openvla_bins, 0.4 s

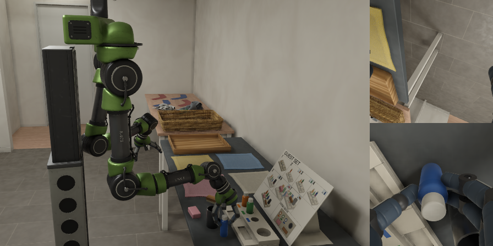R 164 408 1303, -2 96 28, -99 -6 14, 23, tips 0 -21 145, 12 19 146, -12 20 147. L -212 181 1820, 20 73 65, -93 35 -11, 126, tips 0 75 145, 12 -74 147, -12 -74 147. Base. Camera 1632, 3 -96 -28

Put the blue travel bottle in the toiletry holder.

145 93 129 128 128 128 16 128 130 127 128 127 128 128 127 128 128 128 128 128 128 128 255 128 128 128 128 128 128 128 128 128 128 128 128
